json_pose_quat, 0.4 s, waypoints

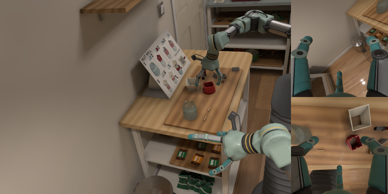R 557 -151 148, 27 -4 -96, -45 -89 -9, 118, tips 0 -67 147, 58 34 147, -58 33 147. L 362 432 282, 84 -13 -52, -21 -97 -9, 142, tips 0 82 147, 71 -41 147, -71 -41 147. Base. Camera 148 1037 986, 46 -67 -58, -87 -45 -18
{"right": {"position": [0.557, -0.151, 0.148], "rotation": [0.014, -0.962, 0.236, -0.136], "gripper": 0.118, "thumb": [0.000, -0.067, 0.147], "index": [0.058, 0.034, 0.147], "middle": [-0.058, 0.033, 0.147]}, "left": {"position": [0.362, 0.432, 0.282], "rotation": [0.011, 0.865, -0.115, 0.488], "gripper": 0.142, "thumb": [0.000, 0.082, 0.147], "index": [0.071, -0.041, 0.147], "middle": [-0.071, -0.041, 0.147]}, "base": [0.000, 0.000, 0.000]}

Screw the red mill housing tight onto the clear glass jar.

{"right": {"position": [0.569, -0.225, 0.102], "rotation": [0.001, -0.937, 0.350, -0.002], "middle": [-0.058, 0.034, 0.147]}, "left": {"position": [0.362, 0.433, 0.282], "rotation": [0.010, 0.865, -0.115, 0.488]}}
